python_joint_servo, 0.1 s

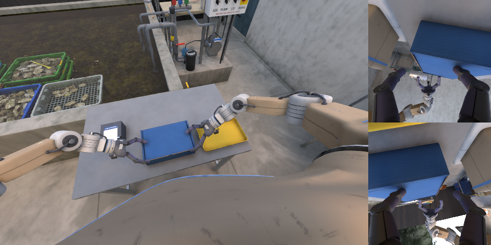R joints 48 39 -83 78 -42 21 -51, 329 -118 111, -11 77 -63, -97 5 23, 101, tips 0 -59 146, 0 59 146. L joints 50 38 -85 77 -42 23 -51, 331 115 112, -12 -77 -63, 97 4 -24, 101, tips 0 58 146, 0 -59 146. Torso joints 665. Base. Camera 82 -18 720, 51 -14 -85, -26 -97 0
right.servo_j([0.844, 0.672, -1.457, 1.365, -0.740, 0.370, -0.890])
right.gripper.move(0.101)
right.move_thumb(0.000, -0.059, 0.146)
right.move_index(0.000, 0.059, 0.146)
left.servo_j([0.868, 0.655, -1.487, 1.339, -0.738, 0.398, -0.882])
left.gripper.move(0.101)
left.move_thumb(0.000, 0.058, 0.146)
left.move_index(0.000, -0.059, 0.146)
torso.move(0.665)
base.move(0.000, 0.000, 0.000)

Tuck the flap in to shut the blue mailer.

right.servo_j([0.852, 0.658, -1.466, 1.337, -0.753, 0.393, -0.894])
right.gripper.move(0.099)
right.move_thumb(0.000, -0.056, 0.146)
right.move_index(0.000, 0.059, 0.147)
left.servo_j([0.869, 0.650, -1.490, 1.331, -0.741, 0.400, -0.883])
left.move_thumb(0.000, 0.059, 0.146)
left.move_index(0.000, -0.059, 0.147)
